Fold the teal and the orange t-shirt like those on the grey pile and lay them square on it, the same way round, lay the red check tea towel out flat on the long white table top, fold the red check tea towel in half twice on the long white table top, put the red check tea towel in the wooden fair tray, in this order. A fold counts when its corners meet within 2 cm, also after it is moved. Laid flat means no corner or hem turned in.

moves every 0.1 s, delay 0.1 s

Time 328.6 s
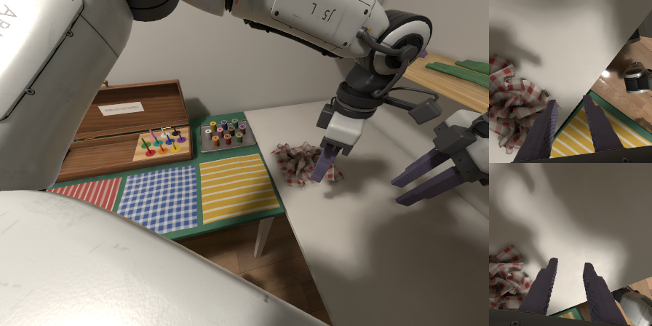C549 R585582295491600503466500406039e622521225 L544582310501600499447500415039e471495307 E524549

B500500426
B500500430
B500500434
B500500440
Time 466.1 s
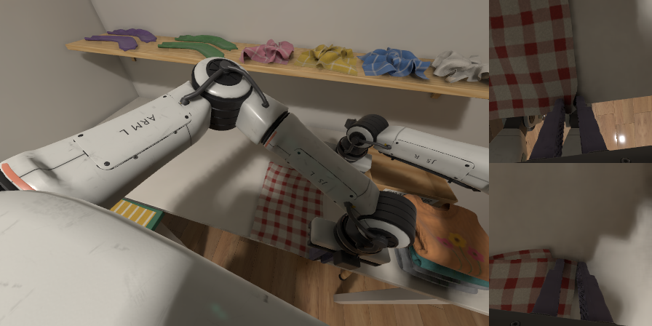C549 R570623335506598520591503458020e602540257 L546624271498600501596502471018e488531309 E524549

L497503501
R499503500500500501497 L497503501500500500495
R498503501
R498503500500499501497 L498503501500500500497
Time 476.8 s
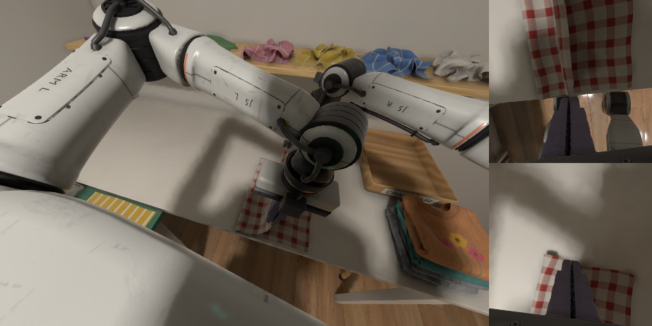C549 R535598351483594530594524477002e586534267 L514598286487599504595514471002e460517320 E524549

R516517495499500499500 L516516495500500501500
R514515495499500499500 L515516495500500502500
R513514495499500499500 L513515495
R513514495499500499500 L512513495501500501500
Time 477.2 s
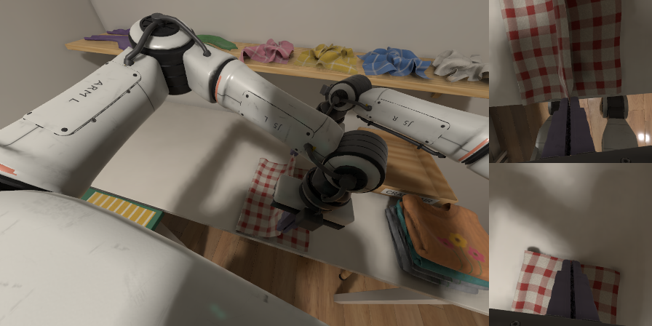C549 R542605349484595528595523477002e590537265 L521605283484599505594517471002e470521318 E524549

R512513496 L512512496501500501500
R511511497499501499500 L511511496
R509510497 L510510497500500501500
R509509497 L508509498
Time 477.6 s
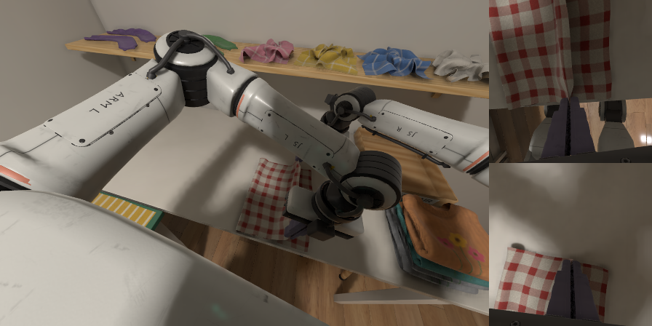C549 R547610347485595527595521476002e592540263 L527610281482598506594518471002e476525315 E524549

R508509497 L507509497500500501500
R507508498499500500500 L507508497501500501500
R506507498 L507507498
R506506498 L506506499
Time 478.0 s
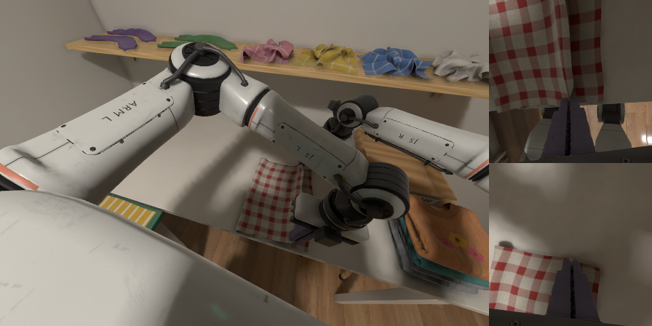C549 R550614346486595526595521475002e594541262 L530614280481598506594520472002e481527313 E524549

R505505498 L504505498
L502503499
R501501500
L500500500500500501500
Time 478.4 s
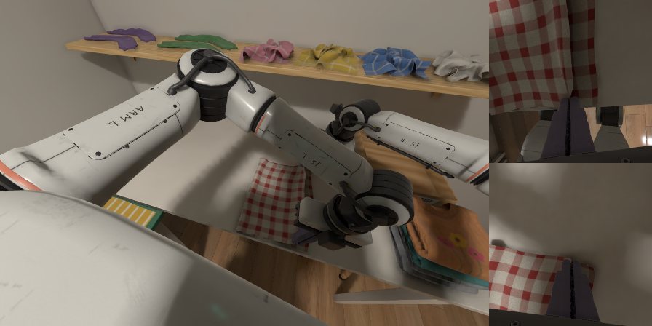C549 R552616345486596526595521475002e595542261 L532616280481598506594520472002e483529312 E524549

hold
hold
R498494501e498493502 L498494501500500499500e497493501
R496489501 L496489501500500498500
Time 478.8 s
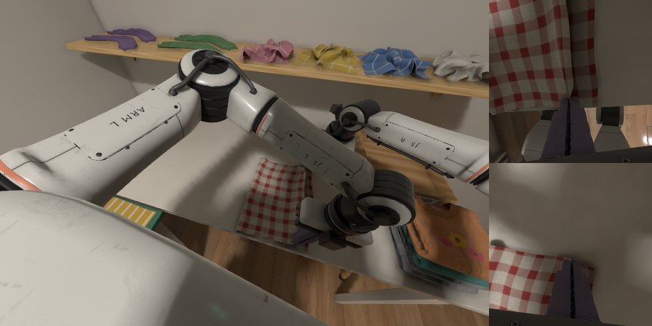C549 R552616345486596526595521475002e595542261 L532616280480598506594521472002e483529312 E524549

R495485502 L496485502499500498500
R495484502 L496484502499500498500
R496482502501500500500 L495482502499500498500
R495480502 L495480502499500498500
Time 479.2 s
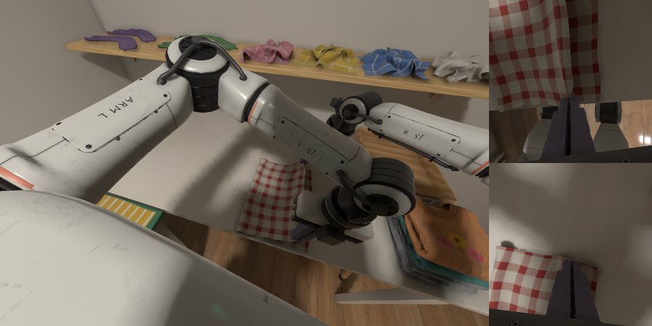C549 R551611346486596526595521475002e594539262 L530611280483598506594518471002e479525314 E524549

R495478502 L495478502499500497500
R495477502501500500500 L495478502499500497500
R495475503 L496476502499500497500
R496474502501499500500 L496474502498500497500
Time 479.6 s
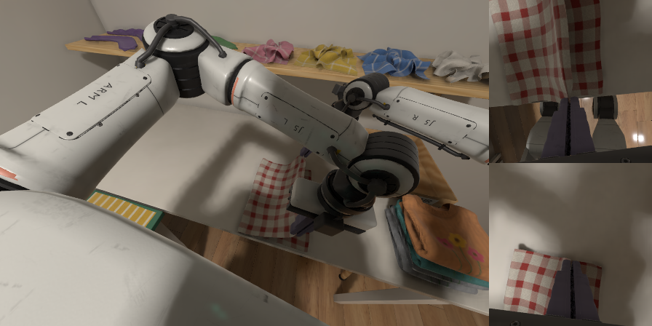C549 R548602347486595528595521476002e594534262 L528602281488599504595513471002e473520316 E524549

R497473502 L497473502499500496500
R498472502501500500500 L498472502499500496500
R499470502 L499470501498500496500
R501469501501500501500 L500469501497500496500
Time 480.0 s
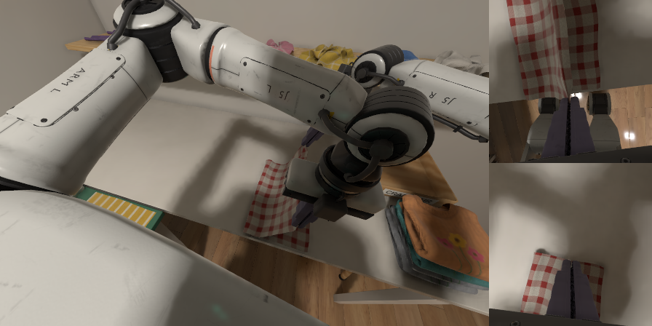C549 R547590348486595529595521477002e593529263 L527590282494600503595507471002e466515318 E524549

R501468501 L501468501498500496500e487485499
R503466501502500501500 L502467501498500496500
R503465501502499501500 L503465501498500495500
R503465501501499501500 L503465501497500495500
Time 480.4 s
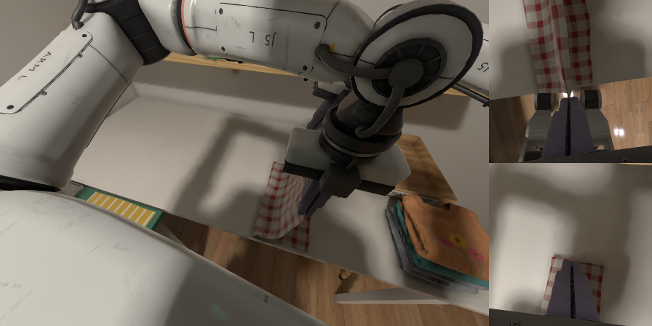C549 R547575348485594531595523477002e593522262 L527575283500600499596499471002e460509318 E524549

R503466501501500501500 L503466501497500495500
R503466501502500501500 L504466501498500495500
R504468500 L504467500498500495500
R504469500501499501500 L504469500497500496500
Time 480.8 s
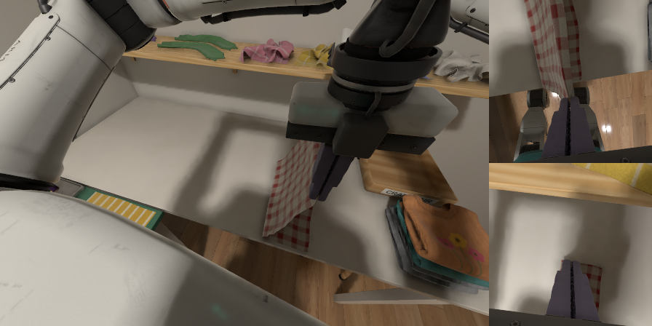C549 R549560349483593533594525478002e592516261 L529560283508600495595491471002e456504317 E524549

R503471501 L504472500498499497500
R503473500 L503474499499500498500e498487494
R503475500 L503475499499500498500
R503475500 L504475500
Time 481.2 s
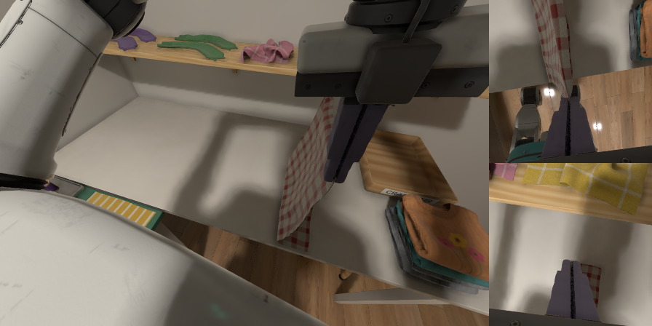C549 R550547349482593533594526479002e590510261 L530547283513599492595485471002e454500316 E524549

R504477500 L504477500499500499500
R504479500 L504479499
R504480500 L504480499499500498500
R503481499 L504481499
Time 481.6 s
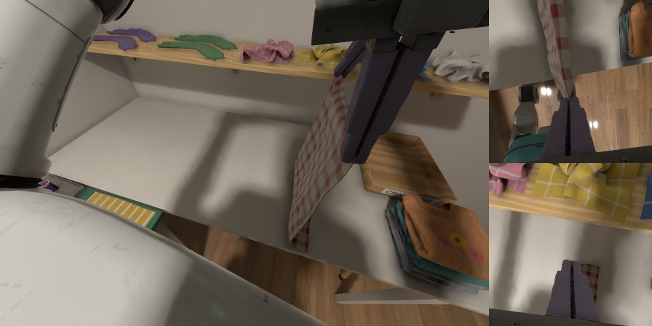C549 R552537349481593533594526479002e586505261 L532537283515598491594483472002e455496313 E524549

R503483500 L503483500
R504485499 L504484500500500499500
R503486499 L504486499
R503487500 L503488499499500499500
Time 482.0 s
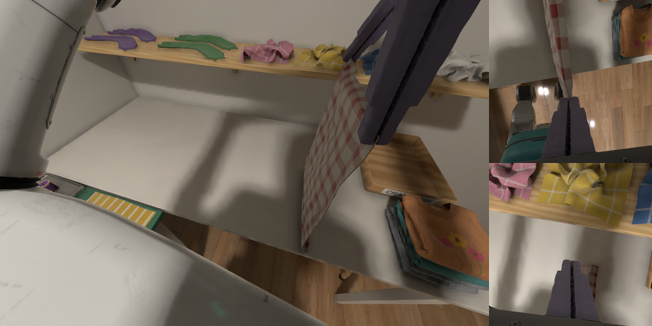C549 R554529348482593533594526479002e582501261 L533529283517598490594481472002e457493311 E524549

R502489500 L502490499
R502491500 L502491500
L501495500500500499500
hold
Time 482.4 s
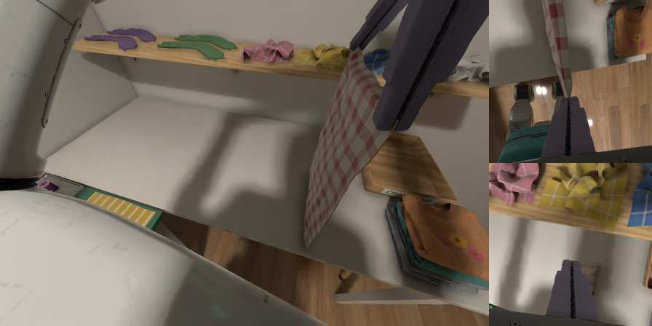C549 R555524348482593533594526479002e579499261 L534524282518598489594480472002e458491309 E524549

hold
R500500500
hold
hold
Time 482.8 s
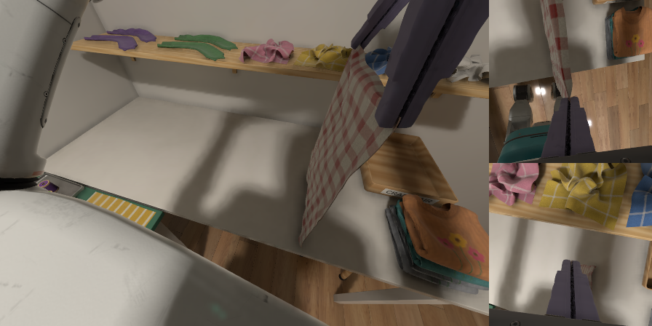C549 R555524348482593533594526479002e579499261 L534524282518598489594479472002e458491309 E524549

hold
hold
hold
hold
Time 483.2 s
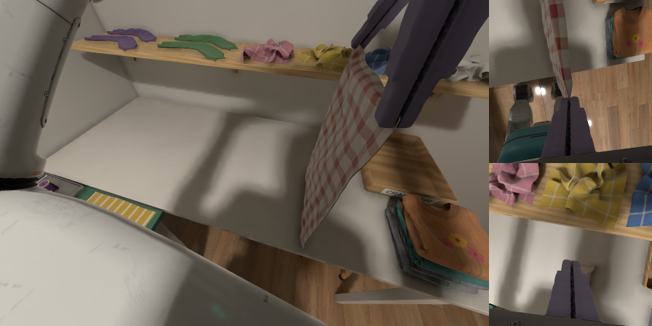C549 R555524348482593533594526479002e579499261 L534524282518598489594479472002e458491310 E524549

hold
hold
hold
hold
